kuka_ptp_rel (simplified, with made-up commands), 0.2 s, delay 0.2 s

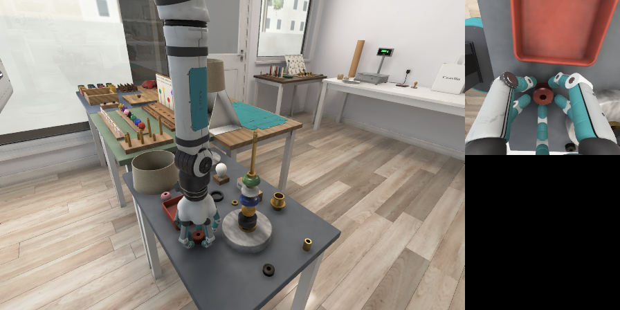R joints -17 74 106 0 0 66, 436 119 20, 0 0 -100, 67 -75 0, 45, tips 0 -30 147, 28 -9 147, 18 25 146, -18 25 146, -29 -9 147. Torso joints 850. Base. Camera 241 -292 528, 53 71 -48, 81 -58 4

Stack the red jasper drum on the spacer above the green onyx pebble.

GRIP(31.6)
SET_thumb({thumb_x 0.0, thumb_y 3.1, thumb_z 0.0})
SET_index({index_x -2.1, index_y 0.6, index_z 0.1})
SET_middle({middle_x -1.3, middle_y -1.5, middle_z 0.1})
SET_ring({ring_x 1.3, ring_y -1.5, ring_z 0.1})
SET_little({little_x 2.1, little_y 0.7, little_z 0.1})
